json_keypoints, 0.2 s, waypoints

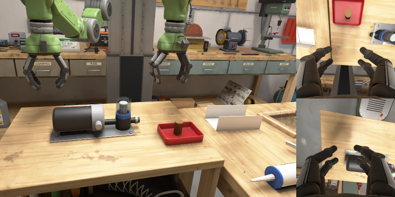R 449 -365 128, 0 0 -100, -18 98 0, 41, tips 18 -29 147, 18 29 147, -18 29 146, -18 -29 147. L 489 15 148, 0 0 -100, 4 -100 0, 70, tips 19 43 146, 18 -43 147, -18 -43 147, -18 43 146. Base. Camera 1134 -247 348, -89 27 -37, 26 96 6
{"right": {"points": [448.8, -365.5, 247.6, 454.3, -395.7, 127.6, 443.5, -335.2, 127.6], "thumb": [18.4, -28.7, 146.8], "index": [18.4, 28.8, 147.1], "middle": [-18.4, 28.9, 146.4], "ring": [-18.4, -28.6, 146.6]}, "left": {"points": [488.3, 15.0, 268.1, 490.3, -29.6, 148.0, 487.0, 60.3, 148.3], "thumb": [18.7, 43.2, 146.3], "index": [18.4, -42.8, 146.9], "middle": [-18.4, -42.8, 146.8], "ring": [-18.4, 42.5, 146.1]}, "base": [0.0, 0.0, 0.000]}

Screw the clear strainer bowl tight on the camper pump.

{"done": true}
